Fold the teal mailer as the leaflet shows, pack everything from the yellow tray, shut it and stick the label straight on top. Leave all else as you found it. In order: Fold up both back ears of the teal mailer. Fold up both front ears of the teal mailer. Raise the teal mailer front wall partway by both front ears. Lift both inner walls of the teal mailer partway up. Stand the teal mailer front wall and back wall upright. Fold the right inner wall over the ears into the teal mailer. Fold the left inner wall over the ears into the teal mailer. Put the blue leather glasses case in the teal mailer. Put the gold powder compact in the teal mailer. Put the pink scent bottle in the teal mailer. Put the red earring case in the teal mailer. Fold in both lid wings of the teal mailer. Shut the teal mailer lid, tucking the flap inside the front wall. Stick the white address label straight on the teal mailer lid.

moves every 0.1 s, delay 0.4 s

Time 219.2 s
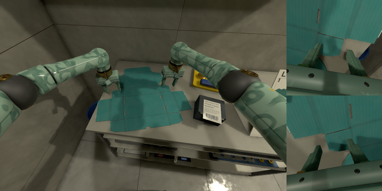C552 R537623367491600499401491487060e563556299 L455621357509600501401509487060e414554296 E498550

hold
R499509499 L501510499
R497518498 L502519499
R498517499 L501519500
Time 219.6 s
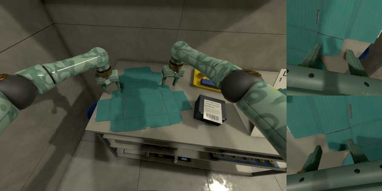C552 R537622367491600499401491487060e565556299 L455621357509600501401509487060e413554296 E498550

R499511499 L500511500
R500506499 L501506499
R500504500 L501505499
hold
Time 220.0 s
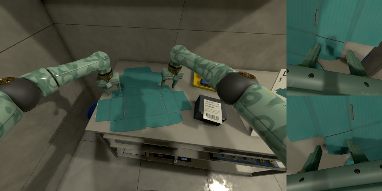C552 R536627366491600499401491487060e563558299 L456626357509600501401509487060e414557295 E498550

hold
R496502500 L505503500
R493501499 L508501500
R491500499 L510500501
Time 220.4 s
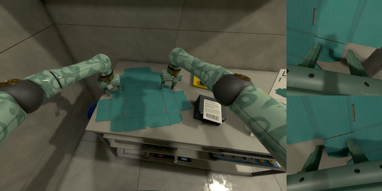C551 R536629367492600499401492487060e561559299 L456628358508600502401508487060e416558296 E498550

R492500499 L509500501
R493499499 L507500500
R495498499 L505498500
R495494499500499503500 L505494500
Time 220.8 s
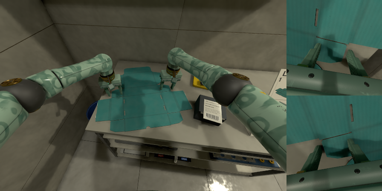C552 R535629366493600499401493487061e560559299 L457628358507600501401507487061e417558296 E498550

R494489499499499504500 L506489500501500496500
R491483498499500505500 L508483500501500495500
R488479497499500506500 L511479500501501494500
R485477497499500508500 L515477501501501492500
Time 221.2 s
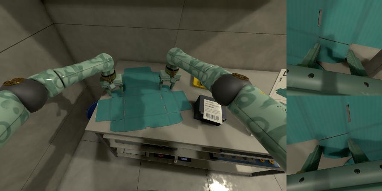C552 R534629366493600499401493487062e559559299 L458628358507600501401507487062e418558296 E498550

R481478496499499508500 L519477501501500491500
R477482496499499508500 L522482502501500492500
R475488496499500508483 L525488502501500493483
R473495495499500510500 L527494503501501491500
